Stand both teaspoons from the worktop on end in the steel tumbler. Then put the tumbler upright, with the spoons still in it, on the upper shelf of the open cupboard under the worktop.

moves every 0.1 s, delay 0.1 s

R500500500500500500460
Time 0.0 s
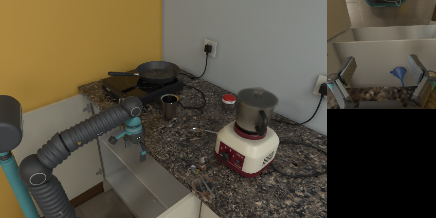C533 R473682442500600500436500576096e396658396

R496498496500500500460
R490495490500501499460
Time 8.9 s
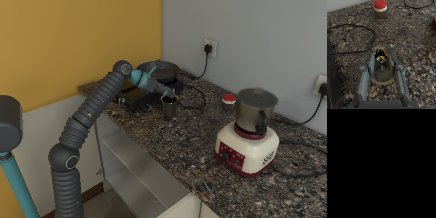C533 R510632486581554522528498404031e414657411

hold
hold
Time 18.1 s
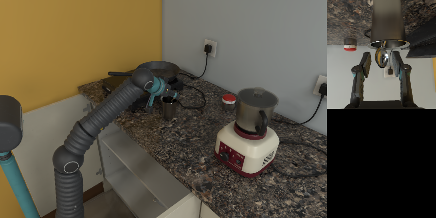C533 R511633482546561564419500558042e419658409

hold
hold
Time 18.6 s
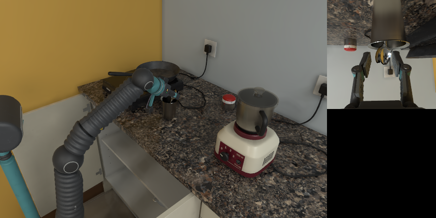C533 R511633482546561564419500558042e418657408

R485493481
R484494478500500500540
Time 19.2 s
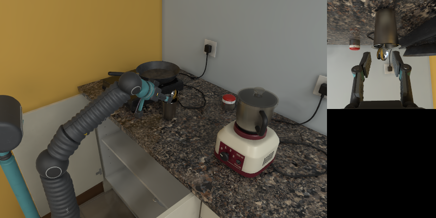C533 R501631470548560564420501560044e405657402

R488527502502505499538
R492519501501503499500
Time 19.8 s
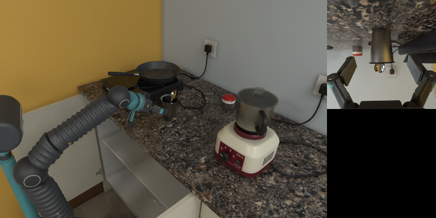C533 R496642470554557562424500565096e392658394

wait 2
R504503504
R509507510
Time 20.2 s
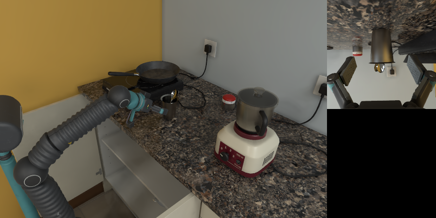C533 R496642470554557562424500565096e393658394

R515510517
R519511521
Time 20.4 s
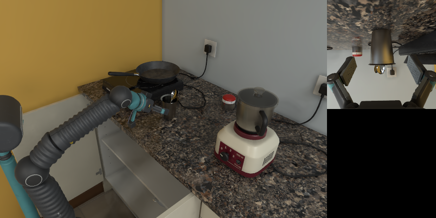C533 R498644473553558562424500565096e395658396

R522512523
R522510523
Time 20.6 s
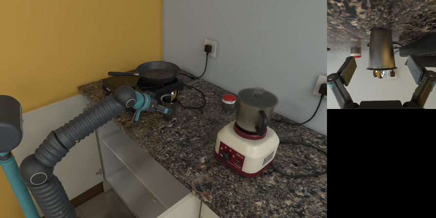C533 R501645476553558562424500565096e397657397

R518507520
R514504516
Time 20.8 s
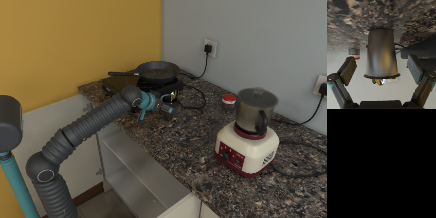C533 R507648483553558562424500565096e404657400

R510502511
R508502508
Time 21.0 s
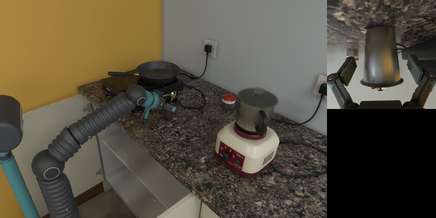C533 R509649486553558562424500565096e406657402

hold
R501500501
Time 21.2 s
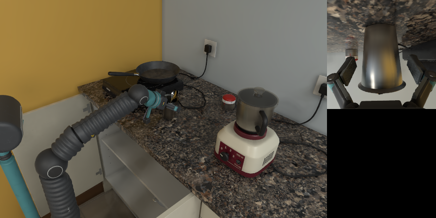C533 R511649487553558562424500565096e407657403

hold
R500500500501500500460
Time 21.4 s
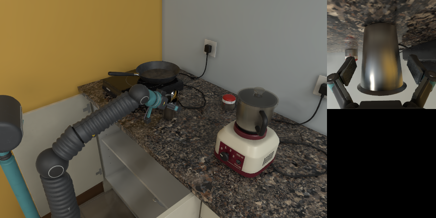C533 R511649487553558562424500565096e407657403

R500500500501500500460
R500500500500500500460
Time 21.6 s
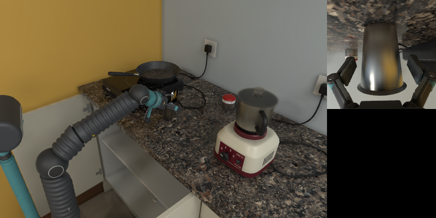C533 R511649487553557562424500565096e407657402

hold
R500500500500500500460
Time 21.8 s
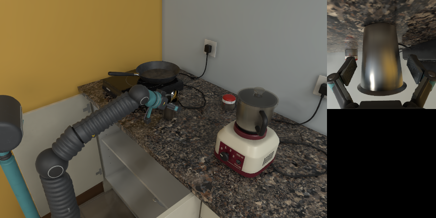C533 R511649487553557562424500565091e407657402

R500500500500500500460
R500500500500500500490
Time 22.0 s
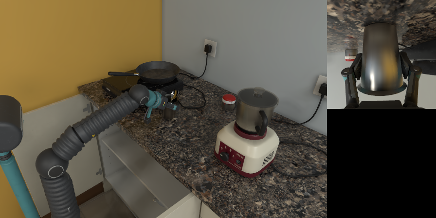C533 R511649487553557562424500565064e407657402

R500500500500500500490
R500500500500500500490
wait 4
R496495499
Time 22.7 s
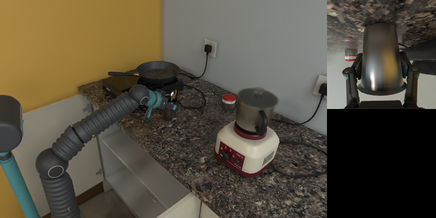C533 R511649487553557562424500565064e407657402

R491490497
R482486494500499500500
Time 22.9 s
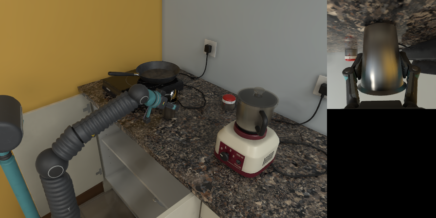C533 R510648487553557562424500565064e407657402

R473487492500498500500
R461486488
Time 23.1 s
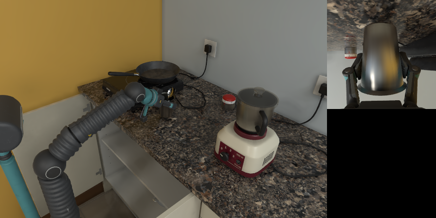C533 R504644485553557563423500564064e403657400

R451486484
R445486481
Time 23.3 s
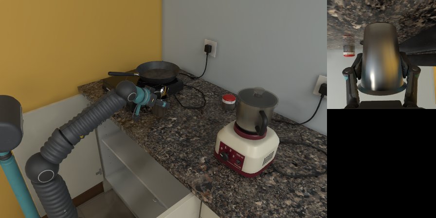C533 R497642483553557563423500564064e400657398

R442488480
R441491480500498501500
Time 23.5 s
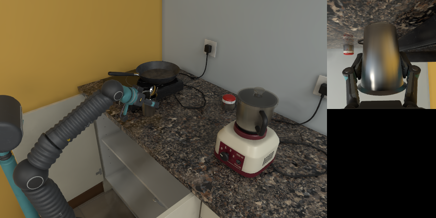C533 R485640478553557563423500564064e393658391

R441496481500497501500
R441503482499495500500
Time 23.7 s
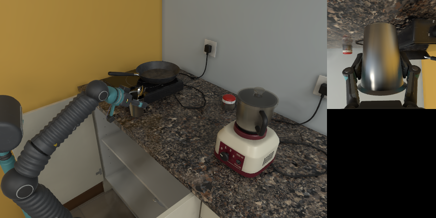C533 R469638473552557564422500563064e385662379

R441510484499493500500
R444521487500489501500
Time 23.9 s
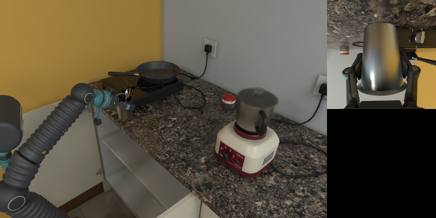C533 R460639470550557565420501560064e383664375

R447532491500486501500
R454542496500486501500
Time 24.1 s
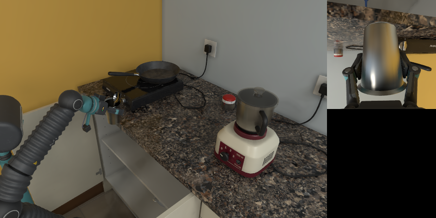C533 R446646466543557571414500552064e381670358

R461549501499486501500
R470555507499487501500
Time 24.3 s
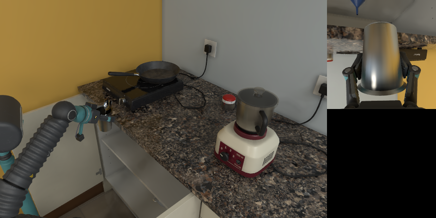C533 R437656466536557574410500543064e382675349

R477558510499489500500
R484561513500492500500
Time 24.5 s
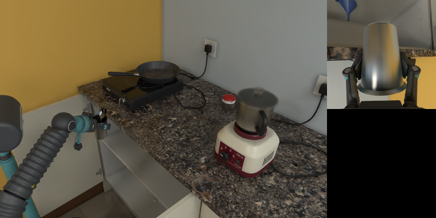C533 R432668468530557577407500536064e385679343

R490561516500494501500
R498560520500496501500
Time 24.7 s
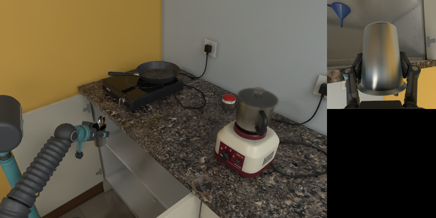C533 R430681471526557578405500532064e387681339

R504558523
R511556526500501500500
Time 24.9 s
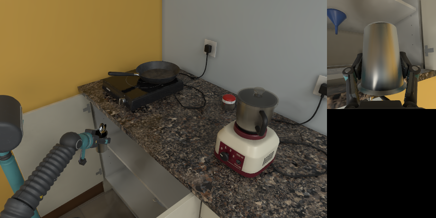C533 R430691474525557578405500530064e387681339

R518554528499503500500
R524550531499504500500
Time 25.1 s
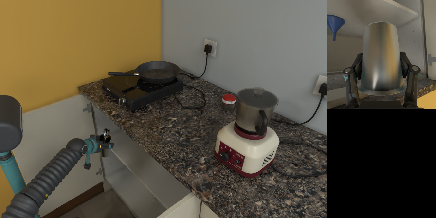C533 R434705482526557578405500532064e388676345

R529545533500505500500
R534541535500505500500
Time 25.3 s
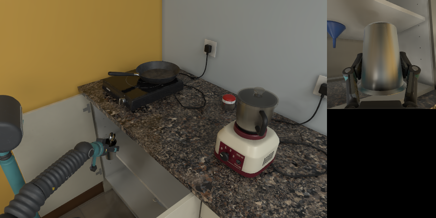C533 R438713487528558577406500534064e389674349

R538538536500506500500
R541534537500506500500
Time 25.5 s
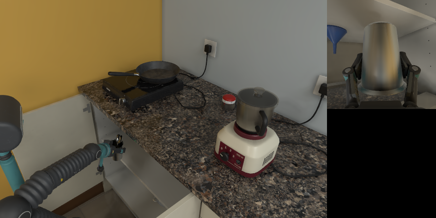C533 R446723497531558575408500538064e392664367

R541532536501506499500
R537529533501505499500
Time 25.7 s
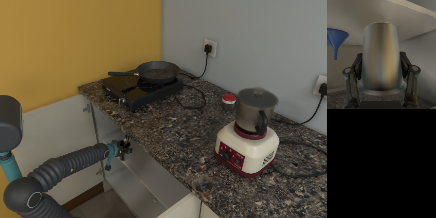C533 R454730504534558574409500542064e397660380

R532525529500504500500
R526520522500503500500
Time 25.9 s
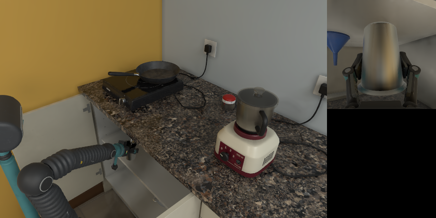C533 R460736511536558573410500544064e402658391

R520516517
R514514512
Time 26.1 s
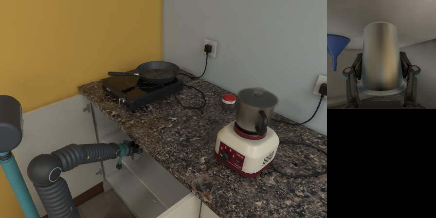C533 R464739515537558573411500545064e405657398

R511512510500501500500
R507507505
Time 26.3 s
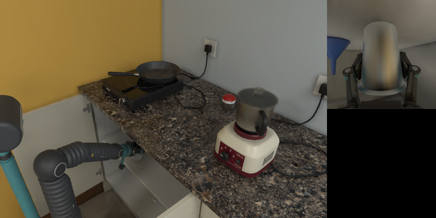C533 R467742517538558573411500546064e407657402

hold
hold
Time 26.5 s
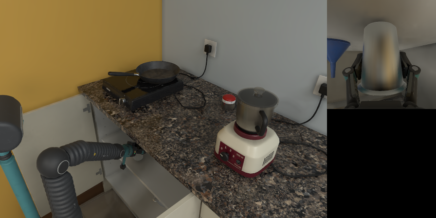C533 R467743517538558573411500546064e408657403

hold
R500501500
R500503500
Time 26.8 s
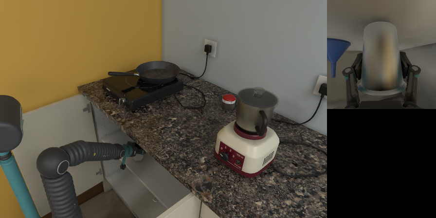C533 R467743517538558573411500546064e408657403

R500505500
R500506500
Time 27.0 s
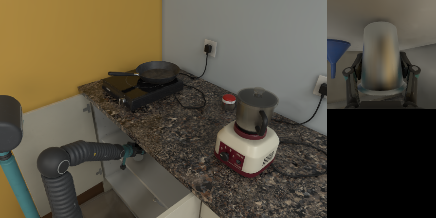C533 R467744517538558572411500546064e408657404

R500506500
R500505500
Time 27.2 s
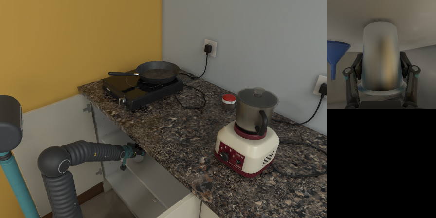C533 R467745517538558573411500546064e408657405

R500505500
R500506500
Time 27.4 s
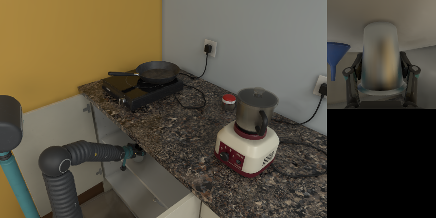C533 R467746517538557573411500546064e409657405

R500500500500500500500
hold
hold
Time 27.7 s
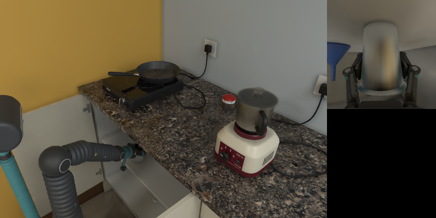C533 R467746517538557573411500546064e409657405

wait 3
R500500500500500500532
hold
hold
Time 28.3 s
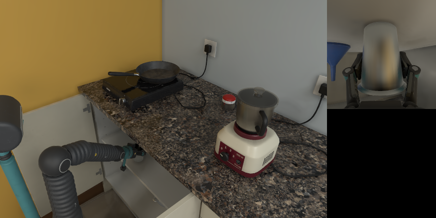C533 R467746517538557573411500546064e409657405

hold
hold
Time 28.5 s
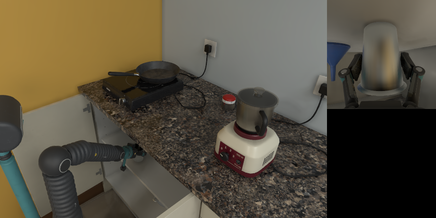C533 R467746517538557573411500546089e409657405

hold
R499499496
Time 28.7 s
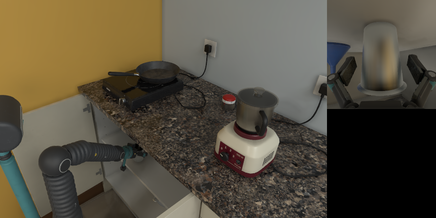C533 R467746517538557573411500546096e409657405

R494497487
R487493477
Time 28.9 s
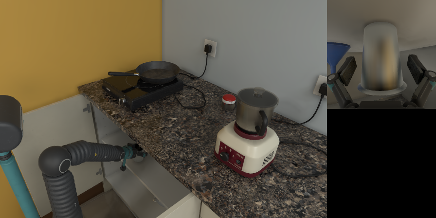C533 R467745516538557573411500546096e407657402

R481487466
R478482460
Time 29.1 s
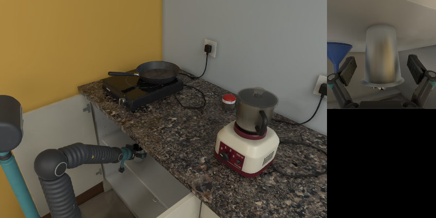C533 R464744510538557573411500546096e403657394

R477479458
R480480463
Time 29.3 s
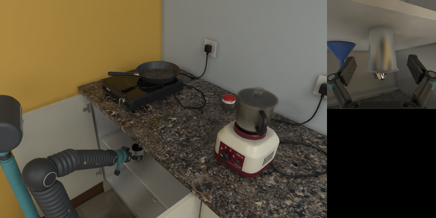C533 R459739501538557573411500546096e396660381

R485483472
R490489483
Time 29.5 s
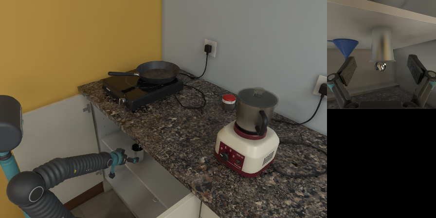C533 R455735494538557573411500546096e391663372

R495495492
hold
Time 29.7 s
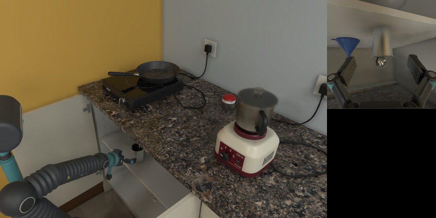C533 R454733491538557573411500546096e390664369

hold
hold
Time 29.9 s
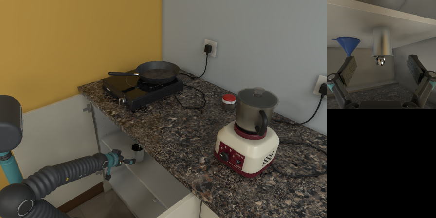C533 R453733491538557573411500546096e390664369

hold
hold
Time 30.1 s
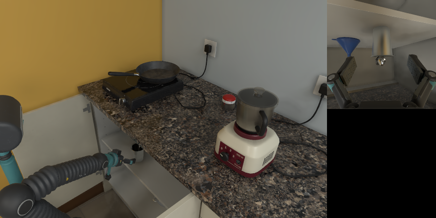C533 R453733491538557573411500546096e390664369

hold
hold
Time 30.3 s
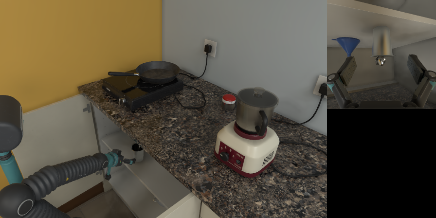C533 R453733491538557573411500546096e390664369

hold
hold
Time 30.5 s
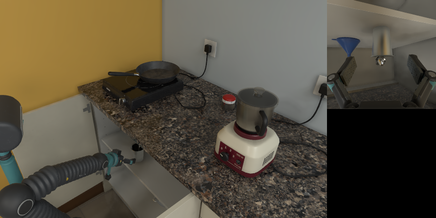C533 R453733491538557573411500546096e390664369

done
